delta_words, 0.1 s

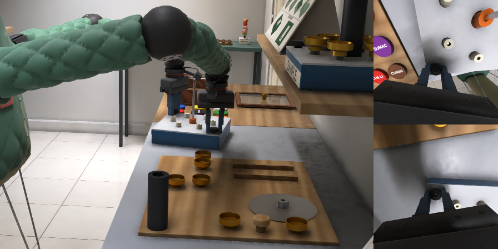R 100 483 1664, 0 100 0, -100 0 -4, 26. L -30 483 1877, 0 100 0, -54 0 -84, 27. Base. Camera 547, 1 27 96, 100 -3 0

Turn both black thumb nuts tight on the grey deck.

R left 1 down 1 cw 28 tipleft 1 close 12 L right 1 down 1 near 1 cw 28 close 13 B500500500
